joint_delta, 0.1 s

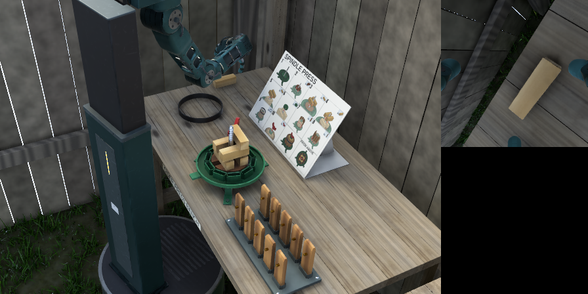R joints -12 26 72 59 -70 109, 552 249 85, 10 40 -91, -22 -88 -41, 131, tips 0 -74 153, 64 37 152, -64 37 153. Torso joints 704. Base. Camera -806 -1302 1302, 51 59 -63, 76 -65 1

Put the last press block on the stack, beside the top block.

R496506473506515482501i500500501m499500500 B500500500
